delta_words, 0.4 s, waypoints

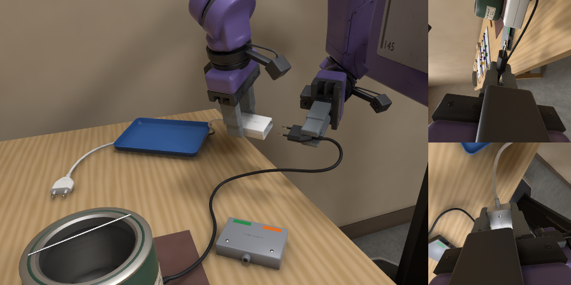R 42 246 577, 15 95 26, 50 -30 81, 39. L 153 248 519, -48 31 -82, 15 95 27, 13. Camera 344, -1 45 90, 100 3 0

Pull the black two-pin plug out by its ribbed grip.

R left 10 down 40 near 8 tipnear 8 cw 12 tipleft 7 close 10 L up 6 close 13
